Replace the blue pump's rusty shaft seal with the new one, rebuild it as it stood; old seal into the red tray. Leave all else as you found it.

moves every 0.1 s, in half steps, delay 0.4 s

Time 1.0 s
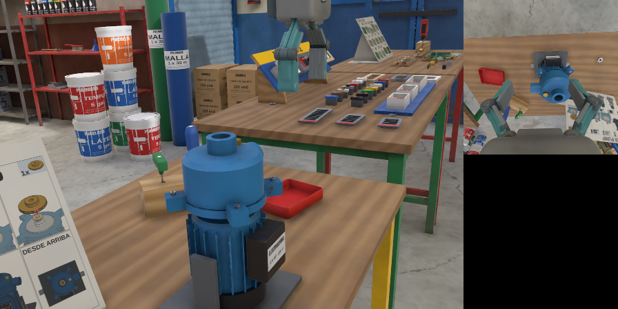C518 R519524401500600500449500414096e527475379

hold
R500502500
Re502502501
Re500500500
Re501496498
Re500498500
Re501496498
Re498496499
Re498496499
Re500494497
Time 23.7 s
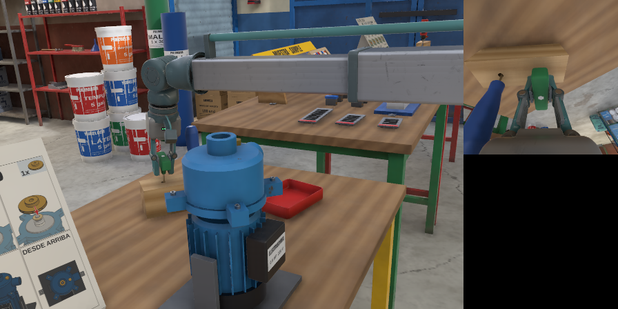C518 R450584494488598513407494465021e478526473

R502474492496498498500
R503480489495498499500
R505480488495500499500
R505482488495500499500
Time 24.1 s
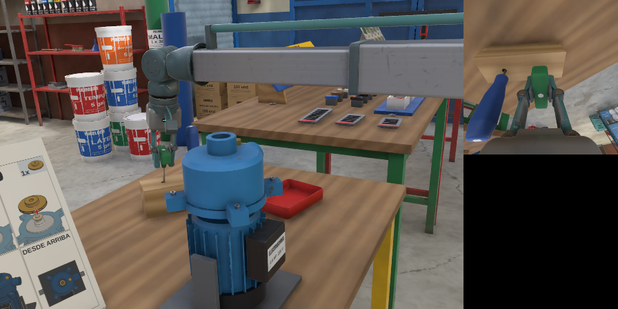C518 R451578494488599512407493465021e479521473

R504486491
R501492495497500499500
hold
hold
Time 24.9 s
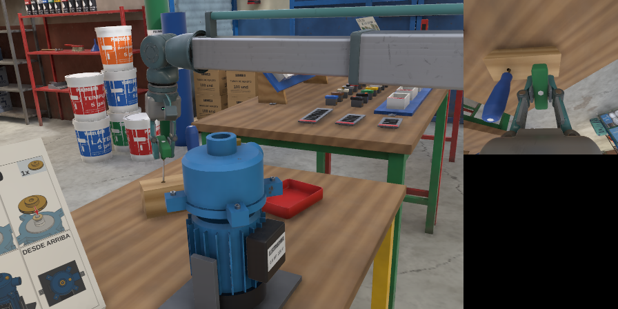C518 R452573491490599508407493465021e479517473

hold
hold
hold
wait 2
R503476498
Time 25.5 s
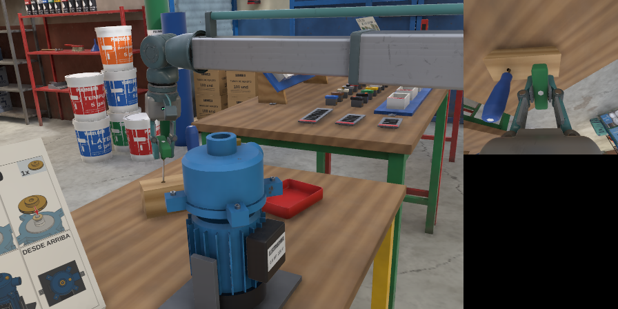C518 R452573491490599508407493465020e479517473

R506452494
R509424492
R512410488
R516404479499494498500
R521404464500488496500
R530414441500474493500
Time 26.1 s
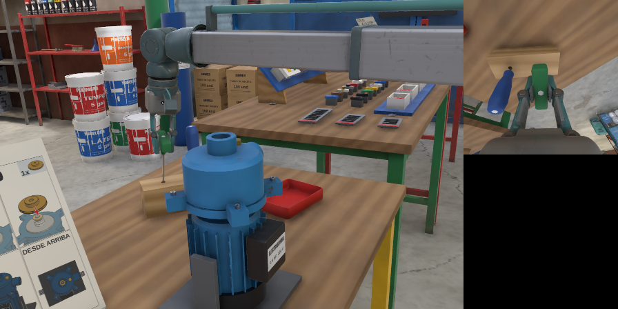C518 R453566491490599508407493465020e479511472

R537426418500462493500
R544438402499454491500
R546440396499452491500
R547442395498450489500
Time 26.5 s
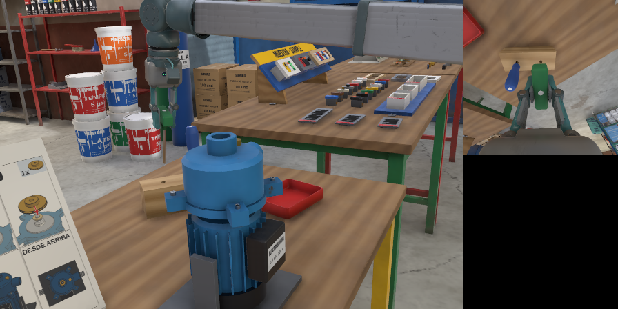C518 R456550485491599507409495459020e482497468

R547442395498450489500
R546442394498448489500
R546444394498450492500
R547442395498450492500
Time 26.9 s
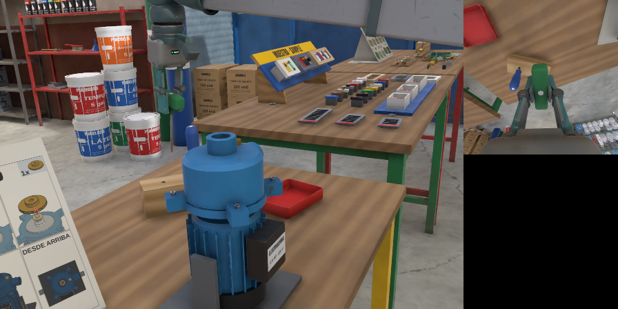C518 R464540468494600505424499435020e488487453

R547444395495450491500
R547442395495448491500
R546444394496448493500
R546446396496450493500
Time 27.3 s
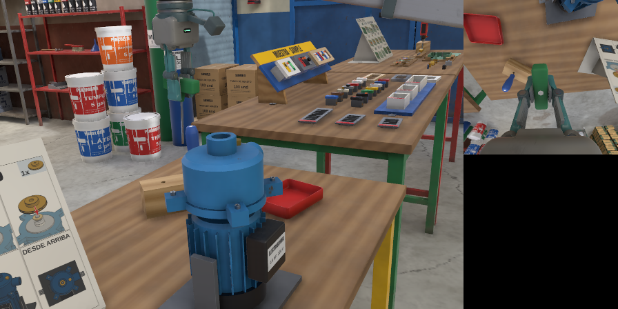C518 R472530450498600503446502416020e494478437

R544450405496454493500
R533476430497466495500
R520502456496478498500
R508516479
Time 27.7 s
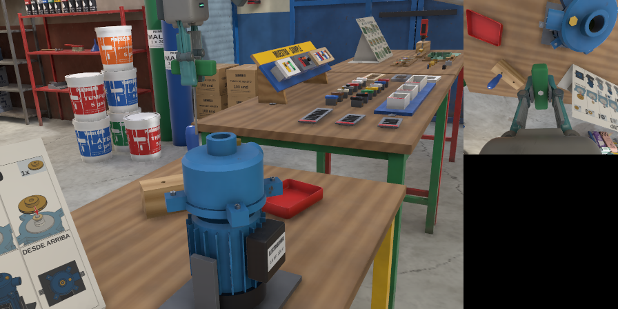C518 R480521432502600501474502403020e501470422

hold
hold
hold
R500502500500530500500
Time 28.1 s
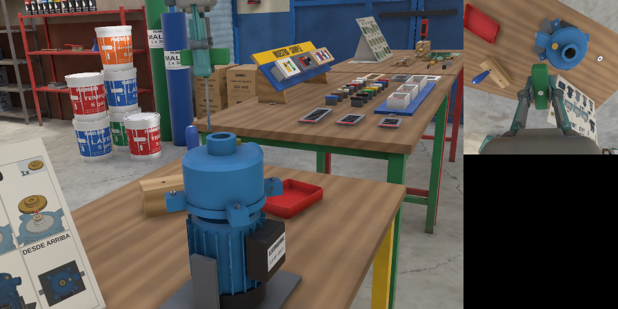C518 R484519423504600500490500400020e504469414

R501506502500562500500
R501508502500596500500
R501510502500616500500
R503512501500628500500
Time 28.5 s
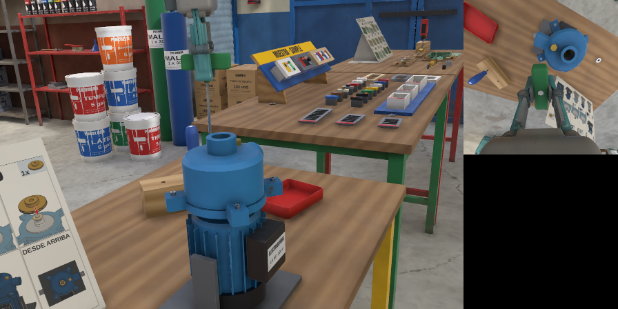C518 R484519422504600499487500401020e504469414

R503512501500632500500
R503512501500632500500
R503512501500632500500
R503512501500632500500
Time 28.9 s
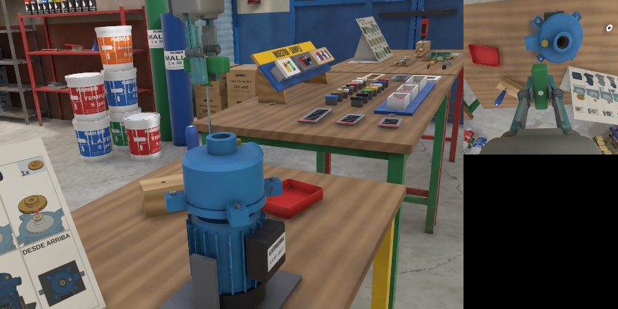C518 R484521423503600497431500427020e505471415

R503512498500634500500
R503512498500634500500
R503512498500634500500
R501512497500632500500
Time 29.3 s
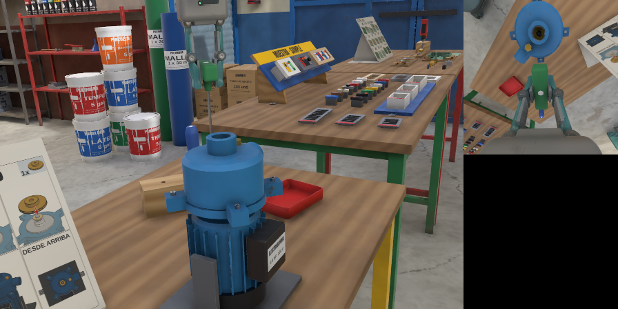C518 R485523423500600496400500496020e507473415

R501512497500632500500
R501512497500634500500
R501512497500632500500
R501510497500618500500
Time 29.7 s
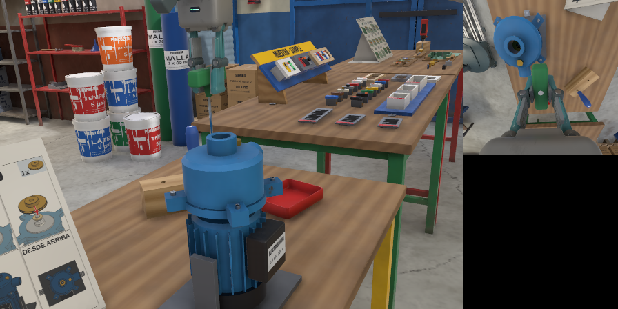C518 R485525423498600497427500568020e509475415

R501508497500596500500
R502504499501562502500
R500502500
R500500500500512500500
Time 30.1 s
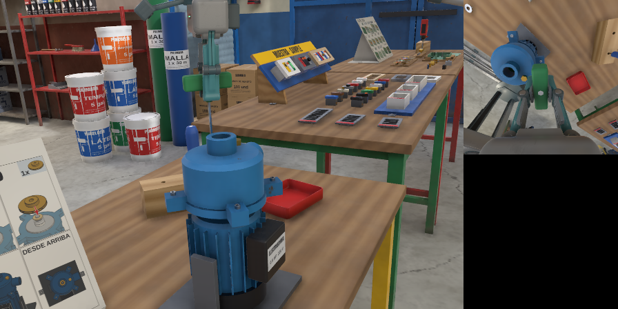C518 R485528422496600499494500600020e510477413

hold
R500500500
hold
R500498500
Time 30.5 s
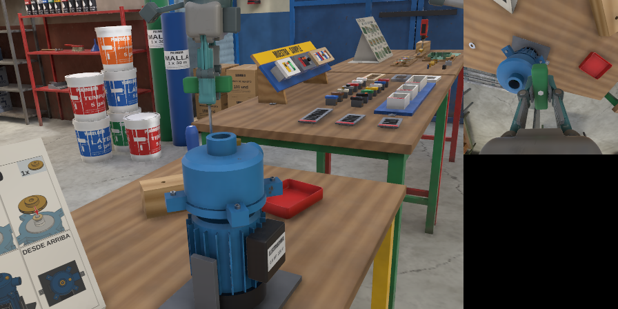C518 R485528422496600501521500598020e510477412

R500494500
R500492500
hold
hold
hold
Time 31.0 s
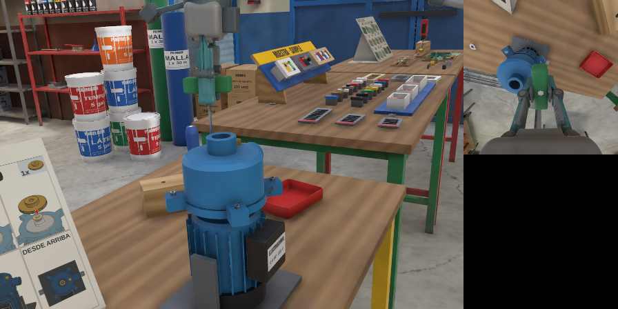C518 R485528422496600501521500598020e510477412

R500496500
R500492500
R500492500
hold
hold
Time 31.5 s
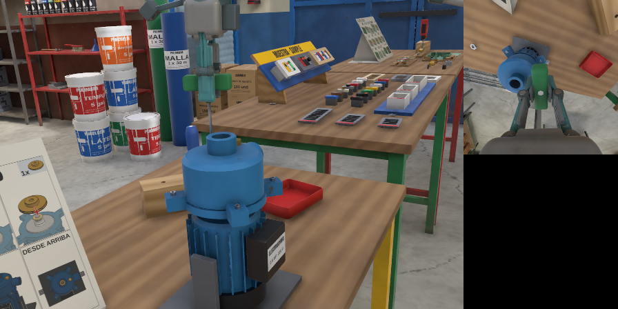C518 R485527422496600501521500598020e510476412

hold
R500476500
R498456504500496500500
R489454525501480502500
R478470550502458503500
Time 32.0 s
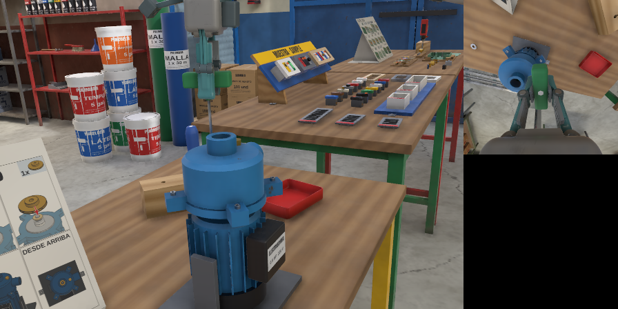C518 R485526422496600501521500598020e510475412

R468506575504436502500
R461536591505422504500
R456558598506414503500
R454566604508410505500
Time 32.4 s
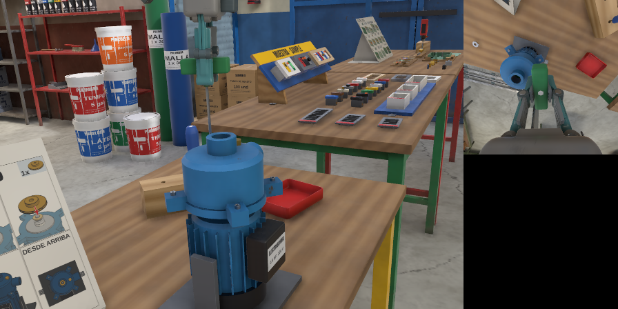C518 R484520425495600501511500599020e508470415

R453568602508410505500
R456568603509410504500
R455568601508410502500
R455568601510410501500
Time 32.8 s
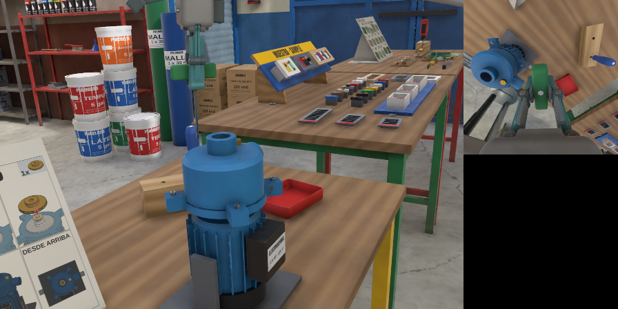C518 R476528441493600501464497593020e502476430

R453568602510410501500
R453568602512410500500
R453568602512410500500
R452568600513410502500
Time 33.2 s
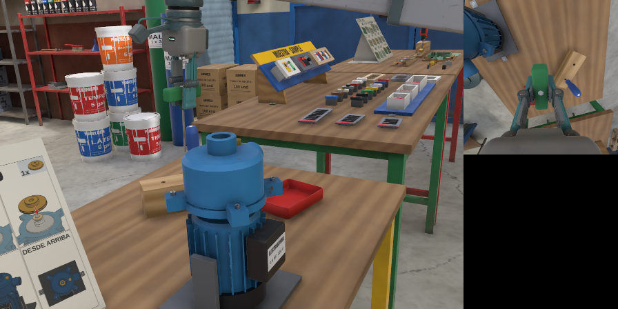C518 R469539459491600501422492562020e495487446

R456568598513414499500
R459562592513418499500
R465552574512432500500
R474538557509448499500
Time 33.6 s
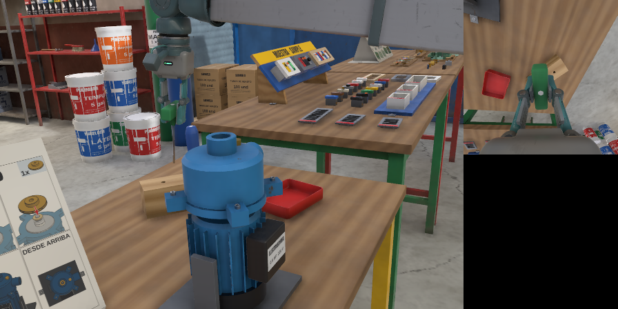C518 R461551476490599503401490513020e487497461

R485522534504468500500
hold
hold
hold
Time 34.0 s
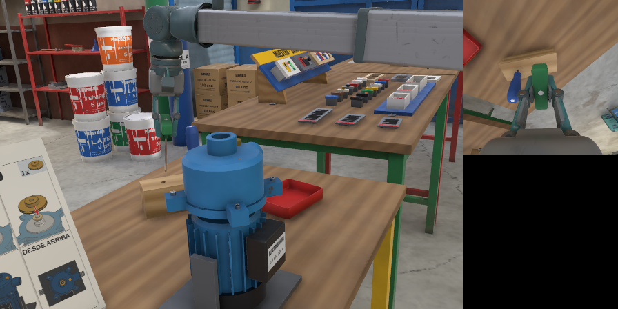C518 R454561490489599505405490471020e482506473

hold
R497518502
R497534502
R495542503
R495540503
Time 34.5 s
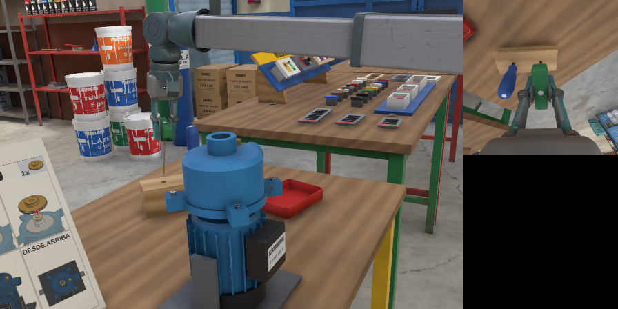C518 R453562492488599505407491465020e481507475

R497536502503500501500
R497536502503500501510
R498528501
R498514501500500500500
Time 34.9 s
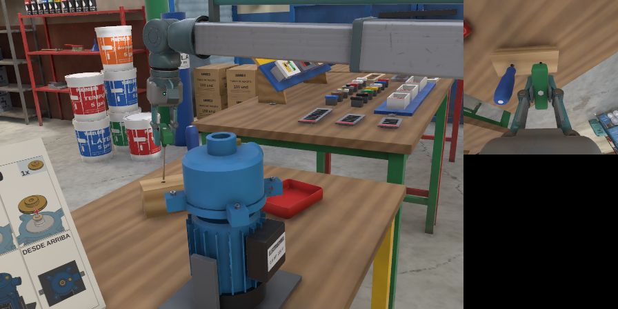C518 R453567492489599505407491465020e480512476

hold
R500500500
R500500500500500500490
hold
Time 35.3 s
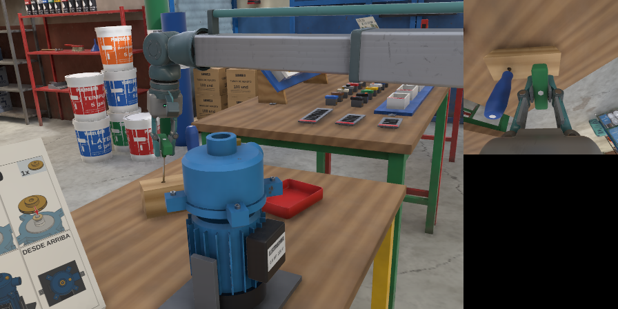C518 R452573492488599506407491465025e480517475

hold
hold
hold
hold
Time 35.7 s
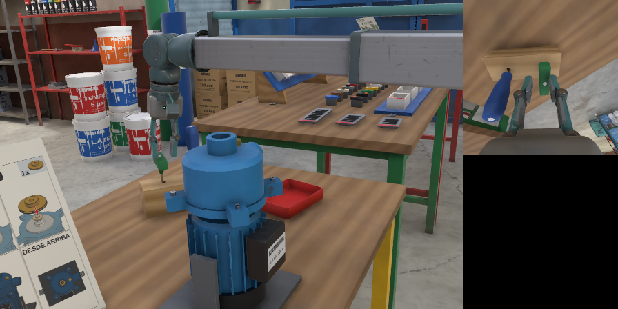C518 R452573492488599505407491465027e480517475

hold
hold
R499510503503500501500
R496520505505500501500
